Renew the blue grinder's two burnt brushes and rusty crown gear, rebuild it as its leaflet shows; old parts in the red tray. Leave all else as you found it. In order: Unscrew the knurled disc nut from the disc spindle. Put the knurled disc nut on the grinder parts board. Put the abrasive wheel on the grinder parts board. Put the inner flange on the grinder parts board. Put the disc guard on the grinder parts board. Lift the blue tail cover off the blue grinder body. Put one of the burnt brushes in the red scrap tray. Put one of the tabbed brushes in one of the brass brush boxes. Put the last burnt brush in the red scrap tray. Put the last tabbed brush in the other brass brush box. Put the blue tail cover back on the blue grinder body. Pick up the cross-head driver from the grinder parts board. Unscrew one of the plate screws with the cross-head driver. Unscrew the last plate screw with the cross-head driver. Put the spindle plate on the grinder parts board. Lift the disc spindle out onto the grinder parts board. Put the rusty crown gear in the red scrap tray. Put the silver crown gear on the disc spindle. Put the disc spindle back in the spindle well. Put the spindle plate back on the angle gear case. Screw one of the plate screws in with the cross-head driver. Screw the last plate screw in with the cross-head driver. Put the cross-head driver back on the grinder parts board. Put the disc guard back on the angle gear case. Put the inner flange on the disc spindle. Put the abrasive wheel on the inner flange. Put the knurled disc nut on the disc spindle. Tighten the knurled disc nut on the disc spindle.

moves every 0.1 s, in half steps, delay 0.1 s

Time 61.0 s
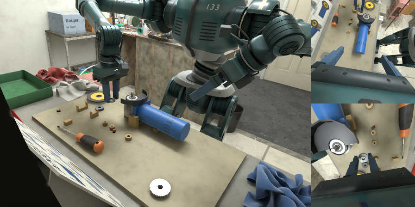C528 R462589414498600501439500421029e432515480 L534555381451577540563499578110e635518374

R494548499
R498532502
R500526502
R500526500
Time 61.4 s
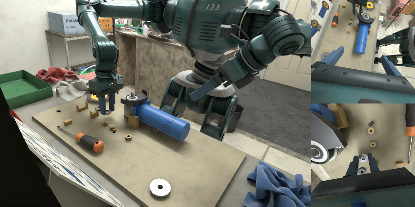C528 R461599414498600500438499421029e432519479 L534555381451577540563499578110e635518374

R502524500
R502518500
hold
R500502500
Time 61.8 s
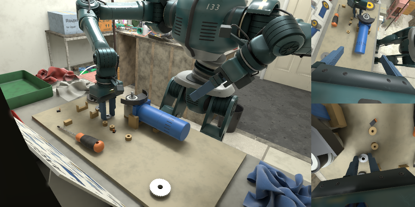C528 R461603414498600500438499421029e432521479 L534555381451577540563499578110e635518374

hold
hold
R498500500500500500515
hold
R500500500
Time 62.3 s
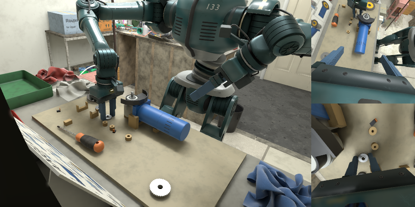C528 R461604414498600500438499421041e432521479 L534555381451577540563499578110e635518374

hold
hold
hold
R500482500 L489504508503500504460
R500464500 L476510518505500507460
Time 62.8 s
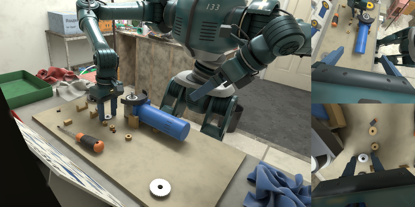C528 R461603415498600501438499421044e432521479 L533555381451577541563499578110e634518374

R498456500 L468516527505500507460
R500456502502500500518 L460520530507500507460
R503448504 L454524533507500507460
R509438505 L451528536505498507460
